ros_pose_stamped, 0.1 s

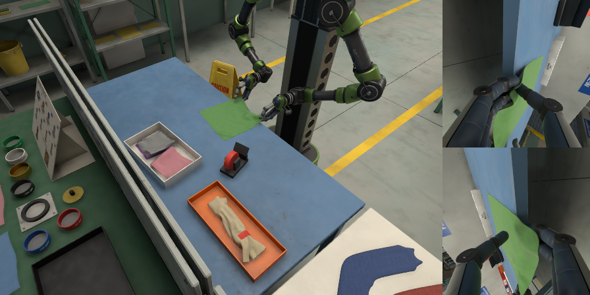R 324 -94 14, 86 14 -49, -50 0 -87, 25, tips 0 -21 146, 12 21 146, -12 21 147. L 332 114 16, 85 -17 -50, 51 0 86, 0, tips 0 5 146, 12 -3 147, -12 -4 147. Base. Camera 1140 888 944, -40 -57 -72, -80 60 -3
right_pose: {position: {x: 0.3241, y: -0.0938, z: 0.0140}, orientation: {x: -0.634, y: 0.586, z: -0.311, w: 0.397}}
right_gripper: {position: 0.0251}
right_thumb: {thumb_x: 0.0000, thumb_y: -0.0214, thumb_z: 0.1456}
right_index: {index_x: 0.0115, index_y: 0.0209, index_z: 0.1463}
right_middle: {middle_x: -0.0115, middle_y: 0.0207, middle_z: 0.1466}
left_pose: {position: {x: 0.3316, y: 0.1142, z: 0.0157}, orientation: {x: 0.641, y: 0.581, z: 0.297, w: 0.404}}
left_gripper: {position: 0.0000}
left_thumb: {thumb_x: 0.0000, thumb_y: 0.0051, thumb_z: 0.1456}
left_index: {index_x: 0.0115, index_y: -0.0032, index_z: 0.1470}
left_middle: {middle_x: -0.0115, middle_y: -0.0038, middle_z: 0.1470}
base: {forward: 0.0000, left: 0.0000, turn_left: 0.000}

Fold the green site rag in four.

right_pose: {position: {x: 0.3214, y: -0.0929, z: 0.0138}, orientation: {x: -0.634, y: 0.586, z: -0.312, w: 0.397}}
right_gripper: {position: 0.0137}
right_thumb: {thumb_x: 0.0000, thumb_y: -0.0154, thumb_z: 0.1446}
right_index: {index_x: 0.0115, index_y: 0.0163, index_z: 0.1458}
right_middle: {middle_x: -0.0115, middle_y: 0.0152, middle_z: 0.1461}
left_pose: {position: {x: 0.3316, y: 0.1143, z: 0.0157}, orientation: {x: 0.641, y: 0.581, z: 0.297, w: 0.405}}
left_thumb: {thumb_x: 0.0000, thumb_y: -0.0134, thumb_z: 0.1356}
left_index: {index_x: 0.0115, index_y: 0.0111, index_z: 0.1395}
left_middle: {middle_x: -0.0115, middle_y: 0.0107, middle_z: 0.1395}
